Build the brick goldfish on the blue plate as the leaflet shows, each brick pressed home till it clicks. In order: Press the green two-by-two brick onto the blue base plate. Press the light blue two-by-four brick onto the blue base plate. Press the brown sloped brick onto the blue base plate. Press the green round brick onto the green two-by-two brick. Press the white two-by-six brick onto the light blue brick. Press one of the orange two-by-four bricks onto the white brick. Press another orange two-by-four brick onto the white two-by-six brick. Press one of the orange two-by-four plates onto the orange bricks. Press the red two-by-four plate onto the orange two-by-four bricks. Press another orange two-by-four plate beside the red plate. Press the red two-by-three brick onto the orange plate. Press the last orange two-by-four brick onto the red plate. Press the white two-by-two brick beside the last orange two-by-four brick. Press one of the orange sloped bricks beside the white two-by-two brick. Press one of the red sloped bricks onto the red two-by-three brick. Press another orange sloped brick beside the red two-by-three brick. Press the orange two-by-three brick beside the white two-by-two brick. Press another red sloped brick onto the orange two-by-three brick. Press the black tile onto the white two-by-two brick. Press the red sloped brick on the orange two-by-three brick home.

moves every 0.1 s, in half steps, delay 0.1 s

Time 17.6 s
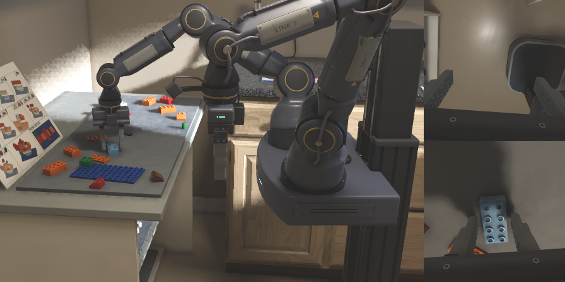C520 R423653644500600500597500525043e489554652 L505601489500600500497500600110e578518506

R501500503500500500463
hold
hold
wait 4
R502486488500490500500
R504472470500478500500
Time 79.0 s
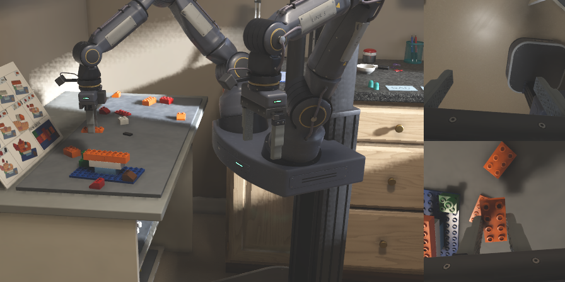C520 R412634626500600500503500600031e463533665 L528601513500600500458500591110e587518557

R519498384500526500500
R515500415499520502500
R509508448497512501500
R505512478498506499500
R501510496
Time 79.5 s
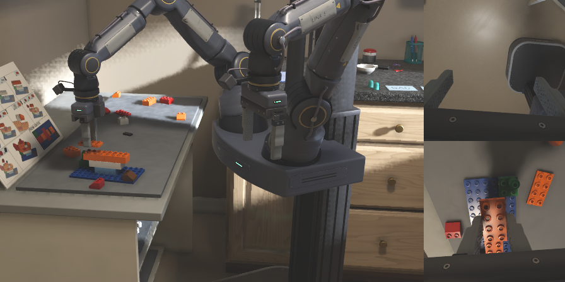C520 R415635603500600500521500598031e462537652 L528601513500600500458500591110e588518557

hold
hold
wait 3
R501500504
hold
hold
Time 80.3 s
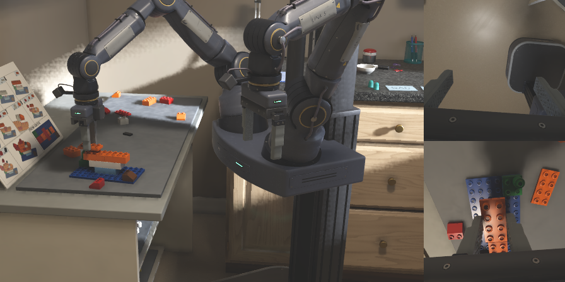C520 R415636603501600500521500598031e462537652 L528601513500600500458500591110e588518557

R501498503
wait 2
R502504501499500502500
R502508501
R501510503
R501510503
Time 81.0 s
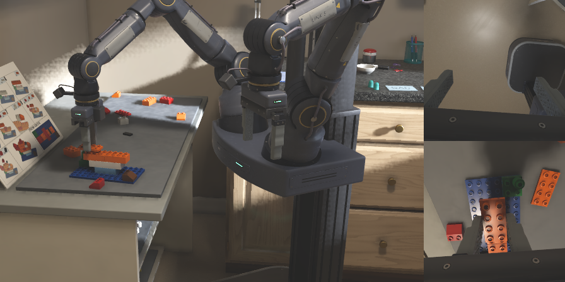C520 R415637603500600500521500598031e462538652 L528601513500600500458500591110e588518557

hold
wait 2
R502506501
R504512501
R504518501
R504524501
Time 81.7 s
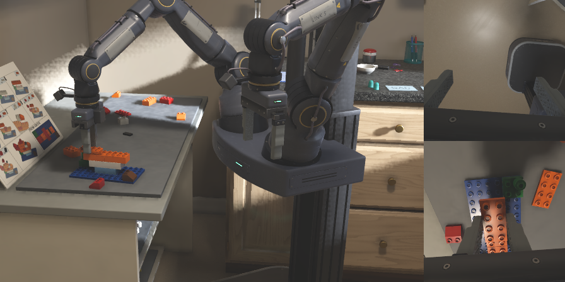C520 R415639603499600499521501598031e461538651 L528601513500600500458500591110e587518557

hold
hold
R504508501
R501500503500500500510
R502498501500500500509
hold
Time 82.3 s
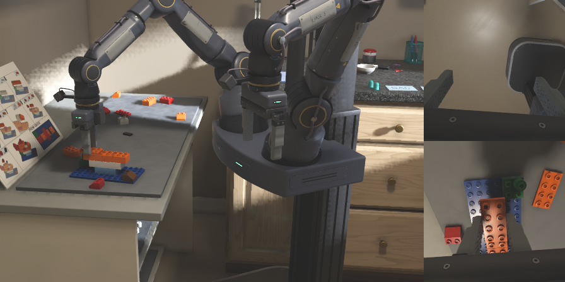C520 R415639603500600500521500598031e461538651 L528601513500600500458500591110e587518557

hold
hold
R501498503
hold
R501498503
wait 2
R501484503
R501470504500500500535
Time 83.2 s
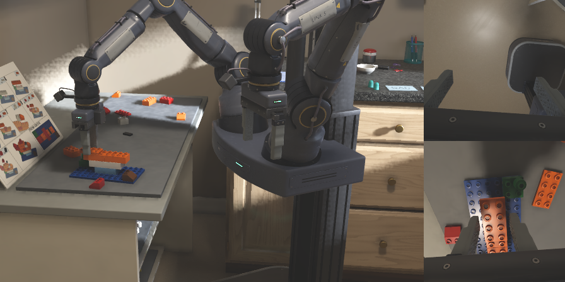C520 R415639603500600500521500598040e462538651 L528601513500600500458500591110e588518557

R501464515500496500500
R502472532500492500500
R500484565500486500500e504482552
R499494594500482500500
R499498620500476500500
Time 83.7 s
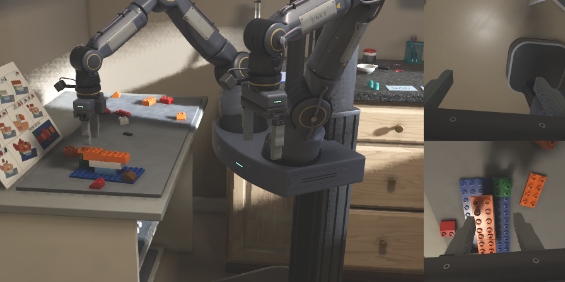C520 R415632612499600500514500599065e464533662 L528601513500600500458500591110e588518557

R501498631500472500500
R501498639500470500500
R501500639501472498500
R500500641501472498500
R501498639500470500500
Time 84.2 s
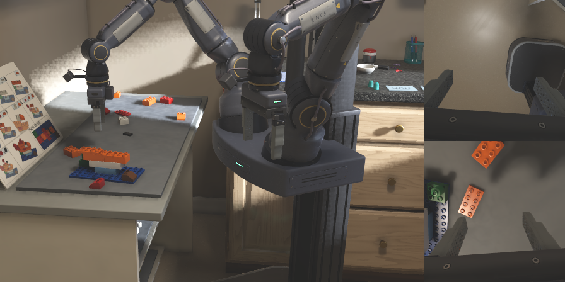C520 R415632646500600500490500599075e470528682 L528601513500600500458500591110e587518557

R501498639500470500500
R501498637502472501500
R500500635502472501500
R500500635502470501500
R500500637500470500500
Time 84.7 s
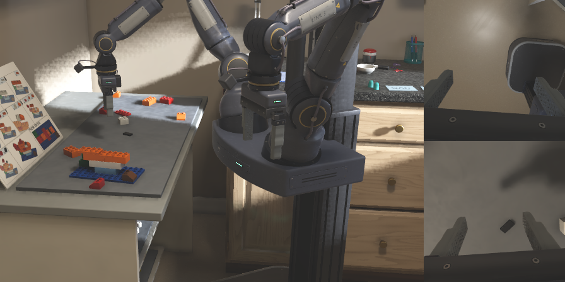C520 R415632682500600500464500593075e476527696 L528601513500600500458500591110e587518557

R501498639500470500500
R501498639500472500500
R502498635502472501500
R501502639502470501500
R501508633502470501500
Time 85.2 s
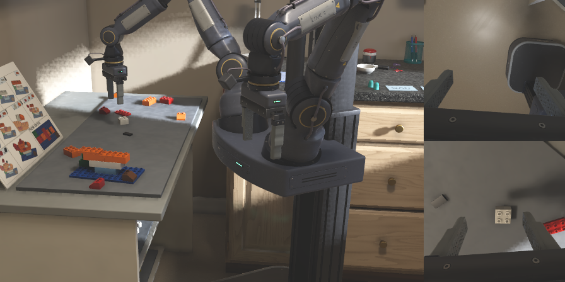C520 R414632717500600500442500581075e478530707 L528601513500600500458500591110e587518557

R501528626500472500500
R501548612500476500500
R502552583502482501500
R500540551502490501500
R501520523502494501500
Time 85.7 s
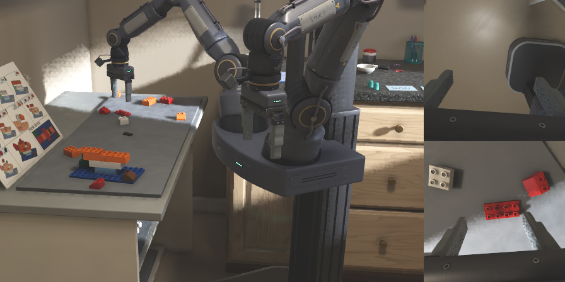C520 R414642745500600500426500567075e473541717 L527601514500600500458500591110e587518557

hold
hold
hold
hold
hold
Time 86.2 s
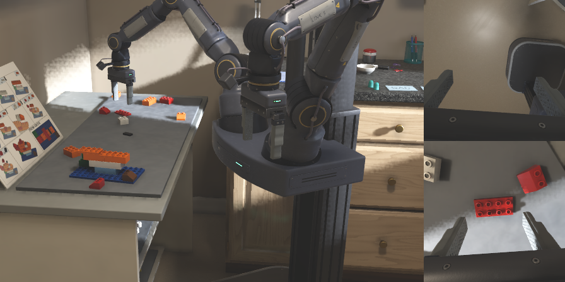C520 R414644746500600500425500566075e473541717 L528601513500600500458500591110e587518557

R501498496
hold
hold
hold
R503510499500502500500
R501524498
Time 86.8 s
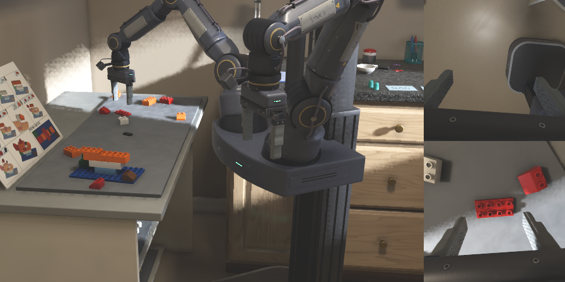C520 R414644746500600500425500567075e472542717 L528601513500600500458500591110e587518557

R501538498
R502544501e489524515
R502540501
R503528499500500500460
R502514501500500500460
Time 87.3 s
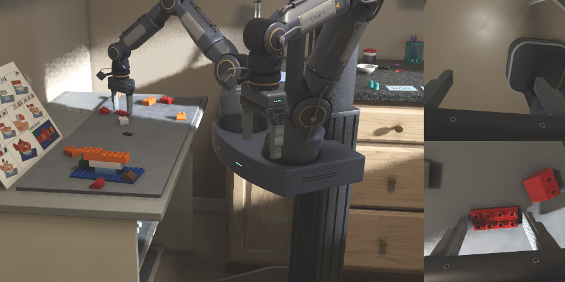C520 R414654746500600500426500567075e469547720 L528601513500600500458500591110e587518557

R503506499500500500460
R502500501
R503498499500500500460
R502498501499500502490
R502498501499500502490
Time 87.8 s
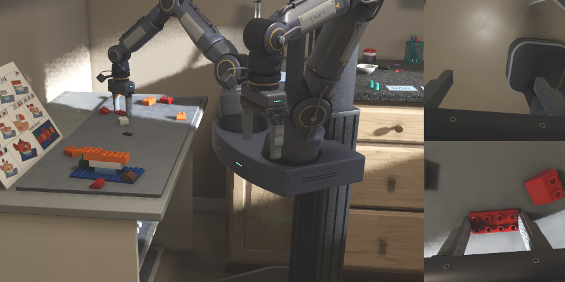C520 R414655746500600500426500567063e469547720 L528601513500600500458500591110e587518557

R502498501500500500490
hold
hold
hold
hold
R504480482500504500500
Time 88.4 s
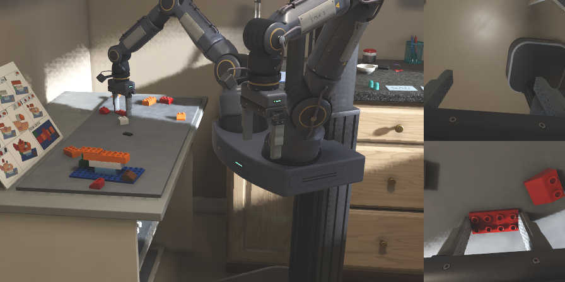C520 R414655746500600500426500567063e469547720 L528601513500600500458500591110e587518557

R506460462500508500500
R509430427500514500500
R511412394500522500500
R513414370500526500500
R517434358500528500500
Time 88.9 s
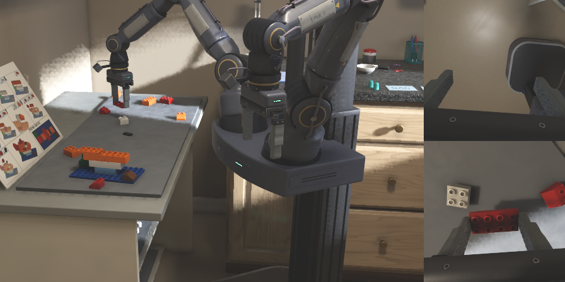C520 R416638725500600500436499577063e476533709 L528601513500600500458500591110e587518557

R516464354500530500500
R516486356498530499500
R516498356498530499500
R515498358498530499500
R515498351500532500500
